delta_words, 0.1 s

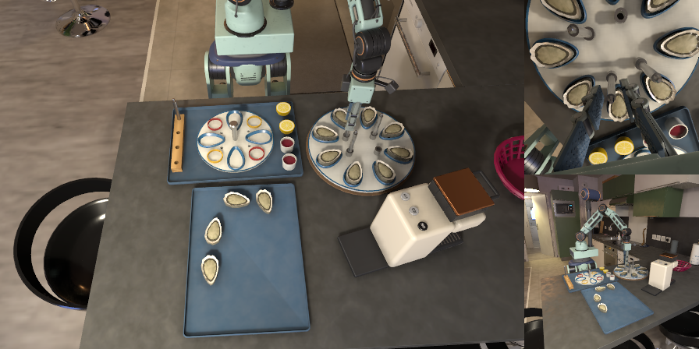R 260 861 746, 0 100 0, -14 0 -99, 30. Base. Camera 973, -1 84 54, 100 1 0

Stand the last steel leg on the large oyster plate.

R right 0 tipaway 0 B500500500
